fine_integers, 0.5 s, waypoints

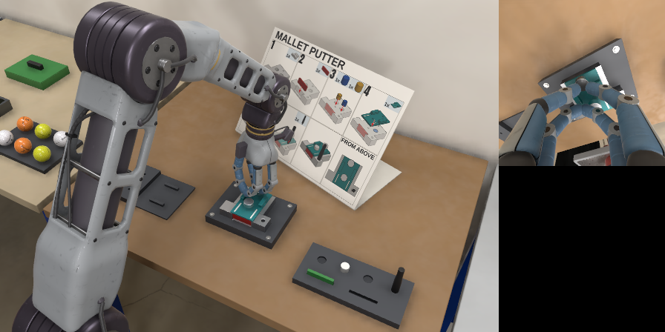R 796 -42 73, -11 6 -99, -45 -89 0, 6, tips 17 -9 147, 18 13 146, -18 5 145, -18 -5 145. Base. Camera 108 -421 842, 65 36 -67, 48 -88 -1
79608,-4154,7262,-30204,7158,1916,596,1660,-857,14656,1842,1339,14613,-1842,467,14477,-1842,-516,14472,0,0,0

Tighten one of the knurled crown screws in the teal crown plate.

79786,-3955,7376,-29170,10109,1968,0,1796,629,13861,1842,-883,13508,-1842,-1333,13478,-1842,1284,13472,-2,-11,-1
